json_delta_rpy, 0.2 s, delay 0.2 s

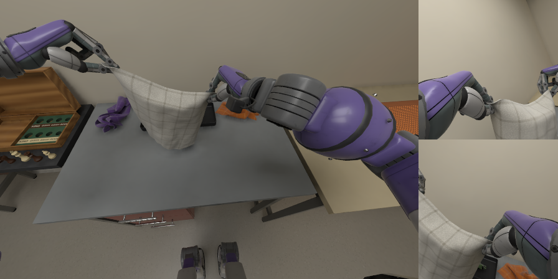R 462 -36 1091, 36 48 -80, 91 2 42, 0, tips 15 41 125, 24 48 125, 8 52 126, -10 43 55. L 482 192 1174, 34 -56 -75, -68 41 -61, 0, tips 16 -43 124, 23 -50 126, 6 -43 123, -10 -44 55. Base. Head -5 55. Camera 143 -6 1341, 57 -5 -82, -9 -100 0

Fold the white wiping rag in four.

{"right": {"position": {"x": 1.9, "y": -0.5, "z": 13.2}, "rotation": {"roll": -5.6, "pitch": -2.5, "yaw": -0.3}}, "left": {"position": {"x": -5.1, "y": 6.0, "z": -15.8}, "rotation": {"roll": 0.3, "pitch": 1.6, "yaw": 7.4}}}
